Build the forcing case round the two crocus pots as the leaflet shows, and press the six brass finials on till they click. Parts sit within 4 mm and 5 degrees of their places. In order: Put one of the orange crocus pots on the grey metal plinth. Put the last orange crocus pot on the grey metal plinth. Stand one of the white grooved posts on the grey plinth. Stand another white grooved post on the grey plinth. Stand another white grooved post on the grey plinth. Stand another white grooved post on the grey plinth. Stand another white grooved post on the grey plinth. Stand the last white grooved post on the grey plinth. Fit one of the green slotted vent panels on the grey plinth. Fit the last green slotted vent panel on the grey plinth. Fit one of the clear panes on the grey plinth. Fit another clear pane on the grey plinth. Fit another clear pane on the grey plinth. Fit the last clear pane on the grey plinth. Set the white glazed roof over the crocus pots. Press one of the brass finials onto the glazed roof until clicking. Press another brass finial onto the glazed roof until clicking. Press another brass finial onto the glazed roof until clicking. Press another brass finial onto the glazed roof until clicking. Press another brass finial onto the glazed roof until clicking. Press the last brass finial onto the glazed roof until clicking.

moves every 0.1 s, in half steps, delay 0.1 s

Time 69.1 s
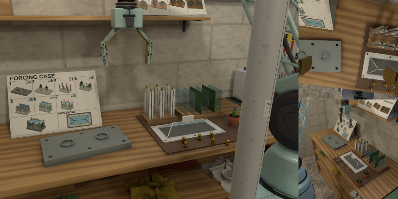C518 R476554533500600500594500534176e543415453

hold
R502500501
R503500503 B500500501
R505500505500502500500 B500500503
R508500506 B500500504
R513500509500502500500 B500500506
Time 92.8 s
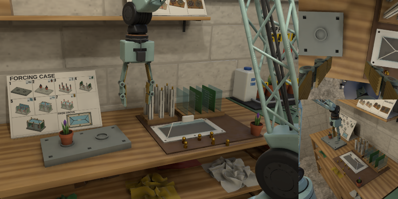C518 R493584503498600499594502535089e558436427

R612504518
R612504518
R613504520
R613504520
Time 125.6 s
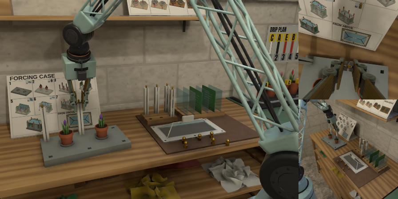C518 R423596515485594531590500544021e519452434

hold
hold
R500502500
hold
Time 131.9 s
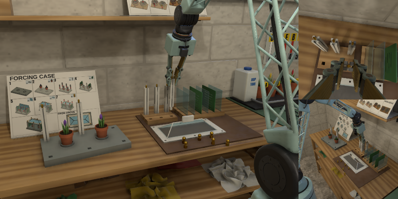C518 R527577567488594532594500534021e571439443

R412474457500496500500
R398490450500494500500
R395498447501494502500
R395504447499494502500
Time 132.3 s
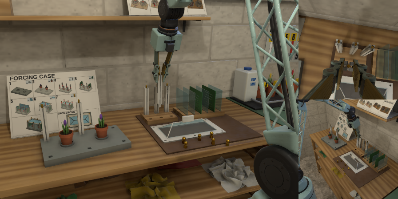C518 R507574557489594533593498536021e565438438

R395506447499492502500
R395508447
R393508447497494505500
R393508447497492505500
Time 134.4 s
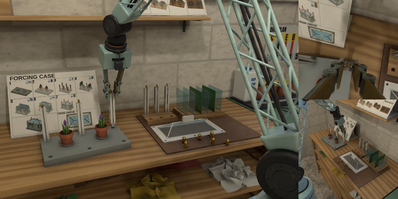C518 R456589531485594531589500545021e540444437

R500510500
R500510500
R500512500
R500512500
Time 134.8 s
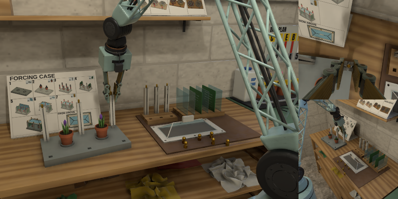C518 R456592531485594531589500545021e539445438

R500510500
R500510500
R500510500
R500512500
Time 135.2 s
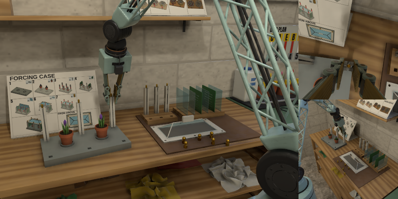C518 R456594531485594531589500545021e538446439

R500510500
R500510500
hold
hold
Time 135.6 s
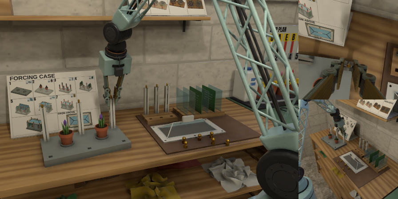C518 R456595531485594531589500545021e538446439

R500500500
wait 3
R500500500500500500516
hold
hold
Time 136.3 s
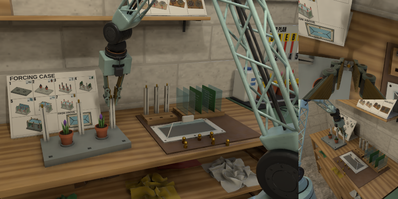C518 R456595531485594531589500545027e538446439

hold
hold
hold
R500490500
R501476502
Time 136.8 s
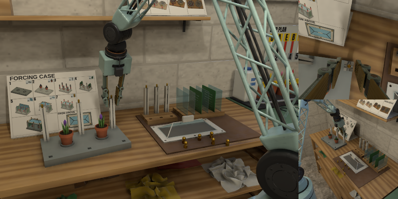C518 R456595531485594531589500545038e538446439

R505448503
R511428510498502501500
R524422519498504501500
R538434533500504500500
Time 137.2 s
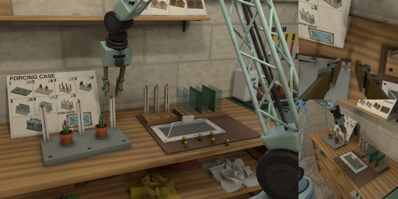C518 R459582533485594531590500544038e544442435

R556456549500506500500
R570470562500506500500
R580484570500506500500
R583490573502506499500
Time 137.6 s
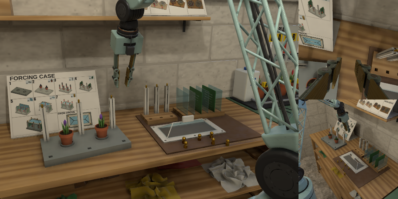C518 R472574545485594531591501541038e551441437

R587494572502508499500
R587496572501508498500
R582502569501508498500
R574510568501506498500
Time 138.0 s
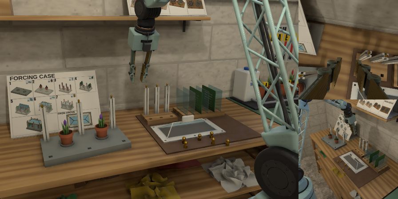C518 R490574560486594531593502536038e557442443

R555526558
R535538547503504497500
R514542529
R502534516
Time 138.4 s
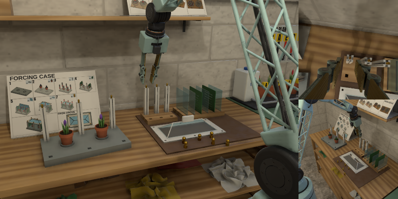C518 R498580570487594531594502534038e558445451

R497516505
hold
hold
hold
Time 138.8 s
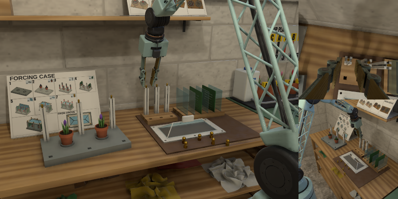C518 R498582570488594532594500534038e557445452

hold
hold
R499512504
R496526509
R494544516
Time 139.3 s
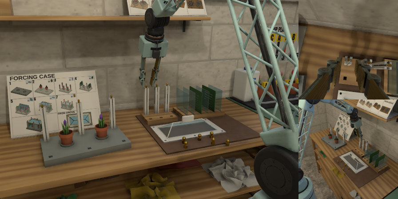C518 R498585571488594532594500534038e556446454

R492554519
R494548516
R495534512
R499514504
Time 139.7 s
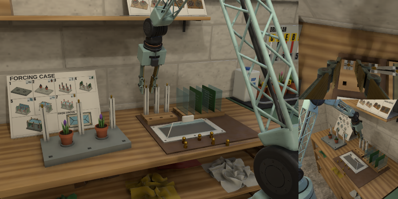C518 R497594575488594532594500534038e553450460

hold
hold
hold
hold
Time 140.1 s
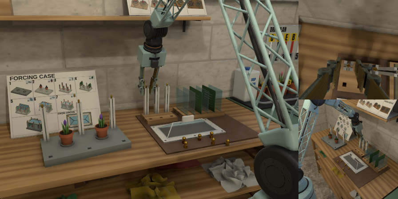C518 R497595575488594532594500534038e553450460

R500500500500500500462
hold
hold
hold
hold
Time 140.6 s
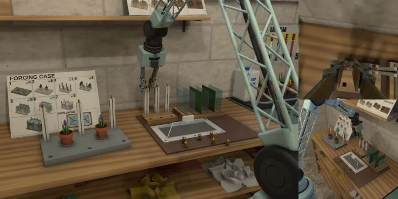C518 R497595575488594532594500534021e553450460

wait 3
R500486500
R500470500
R499442498
R497424495
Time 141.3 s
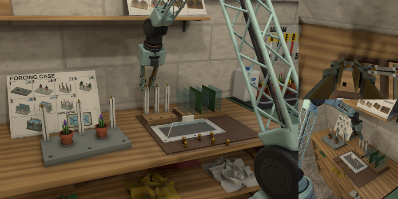C518 R497591575488594532594500534021e554449458

R489410480
R476414465
R464424443
R456434427500498500500
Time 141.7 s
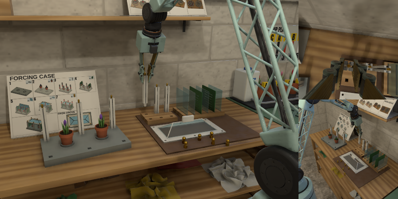C518 R493573570488594532594500534021e556443447

R447444417
R446454411498496501500
R443462408
R442466406496496501500
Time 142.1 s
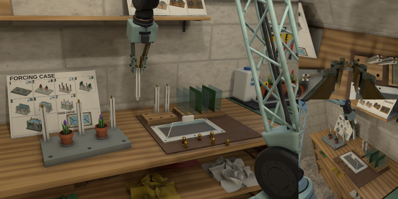C518 R483562552488593534594499535021e557438433

R442472406
R442478404496496501500
R442482404
R442486404496496501500
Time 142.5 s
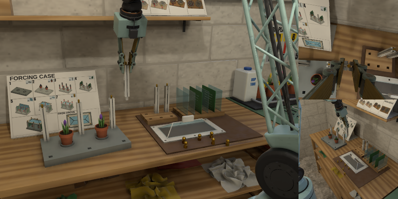C518 R471556533487593534593499537021e557435422

R440492404
R435496403496496501500
R434504406496496501500
R430510409496496501500
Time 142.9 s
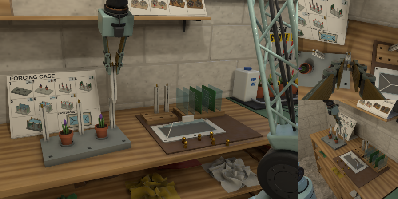C518 R458554513487593533592499538021e555434415

R428518414496496501500
R424522417496494501500
R421526419
R418530422497496503500
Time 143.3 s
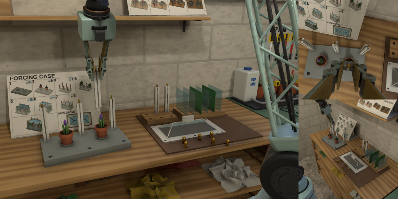C518 R443558495487594533591498541021e548436412

R416536425497496503500
R417540429
R418542433497496503500
R417548435
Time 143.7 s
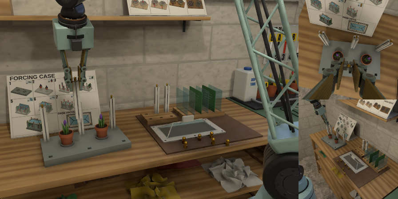C518 R426565480487594532591499542021e536439410

R420556438497496503500
R425566443499496502500
R441572456
R456574468
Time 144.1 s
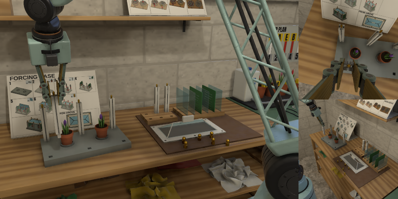C518 R410577468486594532590498543021e521445409

R477560483
R490542494
R500520500
hold
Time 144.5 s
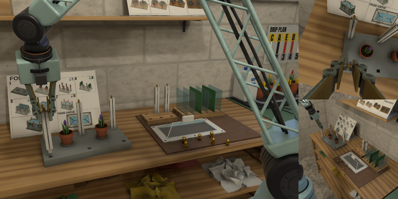C518 R406588464485594531590500544021e516448410

hold
hold
hold
R498504501
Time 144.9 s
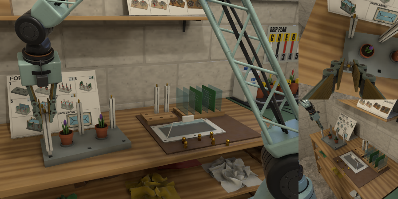C518 R406588464485594531590500544021e516448410

R499508502
R499510502499498498500
R500510500
R500510500
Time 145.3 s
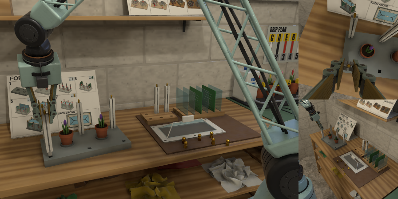C518 R406590465485594531589499545021e515449410

R500510500
R500510500
R500510500
R500510500
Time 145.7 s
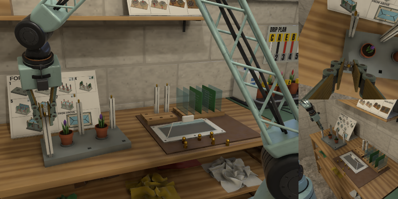C518 R406592465485594531589499545021e514449411

R500510500
R500512500
R500512500
R500512500
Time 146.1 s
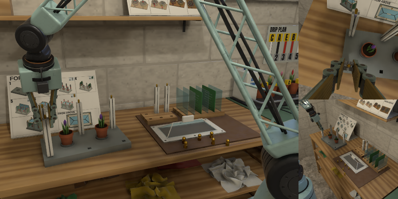C518 R406594465485594531589499545021e513450411

R500510500
R500508500
hold
hold
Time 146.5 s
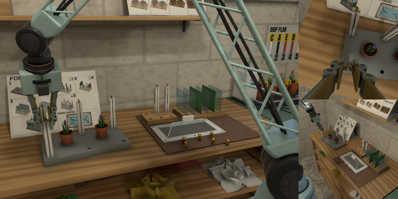C518 R406595465485594531589499545021e512450411

R500500500
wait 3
R500500500500500500516
hold
hold
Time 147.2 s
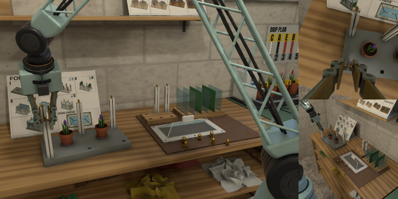C518 R406595465485594531589499545029e512450411

hold
hold
hold
hold
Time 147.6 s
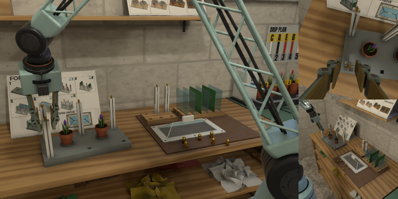C518 R406595465485594531589499545038e512450411

hold
hold
R500490500
R502476501
R505450505
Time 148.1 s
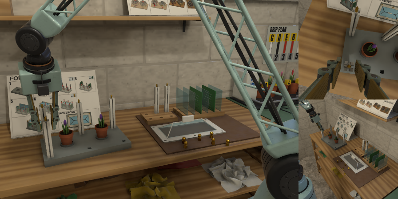C518 R406594465485594531589499545038e513449411

R509430512
R523422525500502500500
R537432540
R555450558500502500500
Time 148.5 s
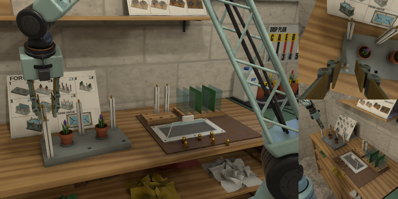C518 R409580468485594531590500544038e523445411

R569464573
R577480579500504500500
R577488581
R577492581501504498500
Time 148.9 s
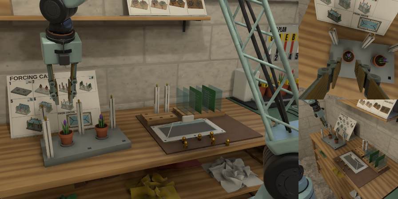C518 R423574483485594530590501543038e534441415

R579494581501504498500
R579496581501504498500
R581494578
R579496581503504497500
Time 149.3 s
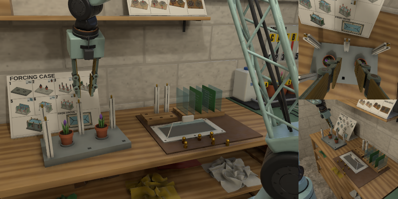C518 R440572500485594530591501542038e543439419

R581496580
R581498580501504498500
R581496580501504498500
R579498581502506499500
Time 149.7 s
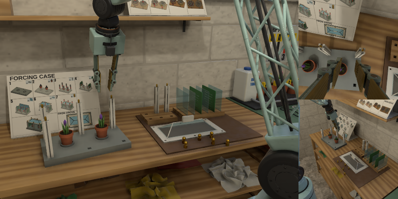C518 R457572516486594530592501540038e550438424

R581498578
R581498578503504497500
R581498580503504497500
R579500581
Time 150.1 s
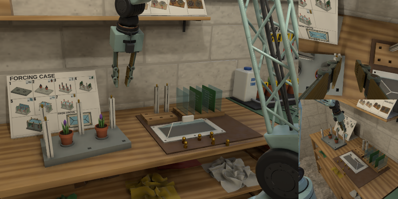C518 R473571533486594530592502538038e556437429

R581500580503504497500
R581500580503504497500
R581500580503506497500
R579502581
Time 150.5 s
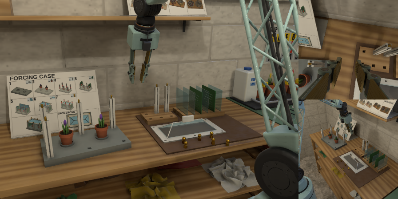C518 R490571549486594531593502536038e560438436

R579506579
R577514579
R570524577503504497500
R551536567
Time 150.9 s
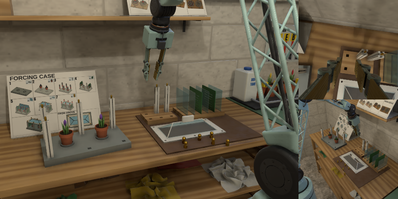C518 R507573566487594531594502535038e564441446

R532546552
R513544534
R502532516
R495516505
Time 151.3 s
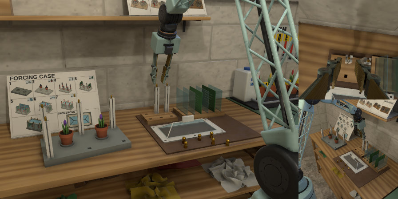C518 R513581575488594531594501534038e563445454

R498506501
hold
hold
hold
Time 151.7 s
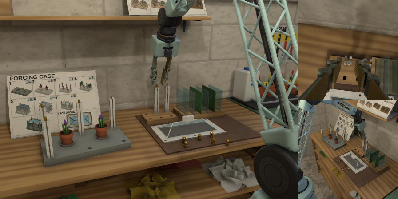C518 R512583576489594532594500534038e563445454

R497510505
R494524510
R492544517
R492554519
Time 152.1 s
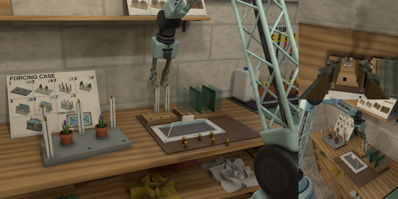C518 R511587577489594532594500534038e561447457

R494548516
R495534512
R497514505
hold
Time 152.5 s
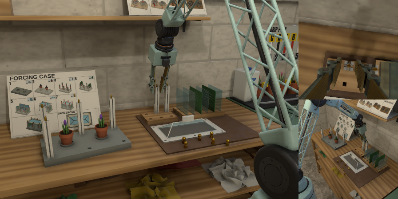C518 R510595580489594532594500534038e559450463

hold
R502500499501498502462
hold
R500500500500500500500
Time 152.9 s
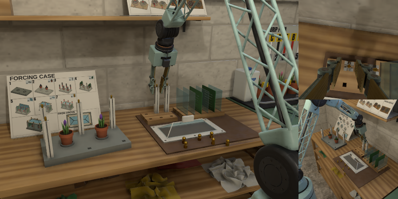C518 R511595580488594532594501534038e559450462

hold
hold
hold
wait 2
R500488500
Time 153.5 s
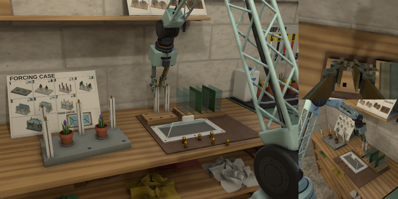C518 R510595580488594532594500534021e559450462

R500472500
R499446498
R499428496
R492424486
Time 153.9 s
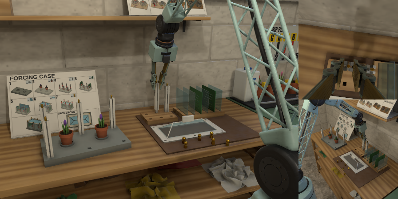C518 R510585580488594532594500534021e561447458

R482434470
R467452447
R457462422500498500500
R449478410
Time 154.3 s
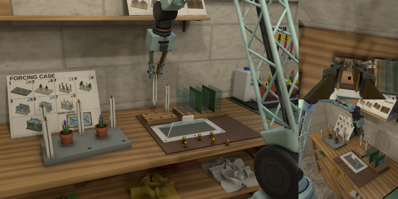C518 R504574569488594533594500534021e561442447

R447490402498496501500
R449498400
R451502399496496501500
R451504399494496502500
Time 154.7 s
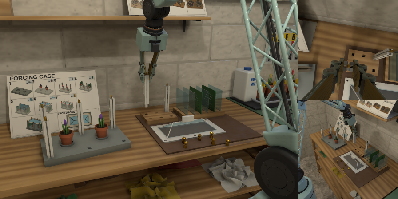C518 R494573549488593534593499536021e561437433

R453506399494494500500
R453504399
R452504397496496501500
R451504399496496501500
